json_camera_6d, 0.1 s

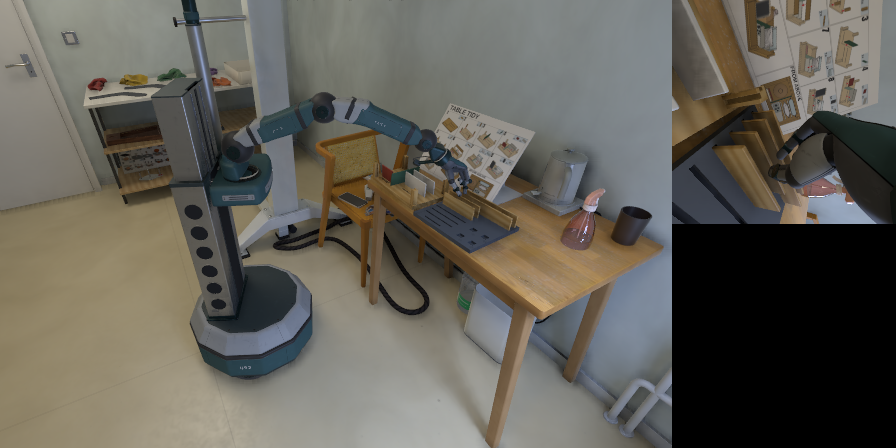R 451 -116 1320, 28 95 9, 86 -30 42, 4, tips 15 33 125, 16 60 125, 6 44 74. Base. Camera 1475, -2 -83 -56
{"arm": {"position": [0.451, -0.116, 1.320], "rotation": [-0.425, 0.041, 0.904, 0.860, -0.295, 0.417], "gripper": 0.004, "thumb": [0.015, 0.033, 0.125], "index": [0.016, 0.060, 0.125], "middle": [0.006, 0.044, 0.074]}, "base": [0.000, 0.000, 0.000]}

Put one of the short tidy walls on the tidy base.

{"arm": {"position": [0.451, -0.103, 1.329], "rotation": [-0.426, 0.040, 0.904, 0.859, -0.297, 0.418], "gripper": 0.004, "thumb": [0.015, 0.033, 0.125], "index": [0.015, 0.061, 0.126], "middle": [0.006, 0.044, 0.074]}, "base": [0.000, 0.000, 0.000]}
